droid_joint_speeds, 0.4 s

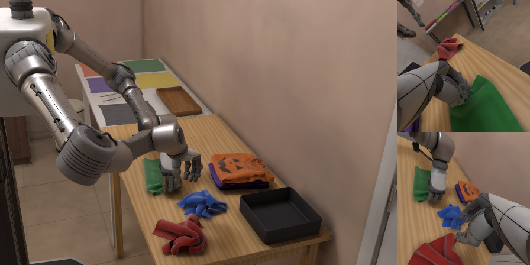R joints 32 75 -63 128 43 -38 28, 510 -265 954, 0 0 -100, 71 71 0, 34, tips 14 25 134, 25 75 136, 6 76 135, -11 76 132. L joints 45 25 -78 96 55 -49 -12, 490 -58 800, 0 8 -100, 0 100 8, 0, tips 18 -48 131, 25 -62 135, 7 -60 134, -11 -58 132. Torso joints 849. Base. Camera 229 -1492 1747, 23 87 -44, 97 -24 4

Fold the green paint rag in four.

[0.00, 0.00, 0.00, 0.00, 0.00, 0.00, 0.00, 0.68, 0.000, 0.000, 0.000, 0.000, 0.000, 0.000, 0.000, 0.000, 0.000, 0.000, 0.000, 0.000, 0.03, 0.07, 0.04, 0.13, 0.03, -0.04, 0.04, 1.00, 0.000, 0.000, 0.000, 0.000, 0.000, 0.000, 0.000, 0.000, 0.000, 0.000, 0.000, 0.000, 0.000, 0.000, 0.000, 0.000]
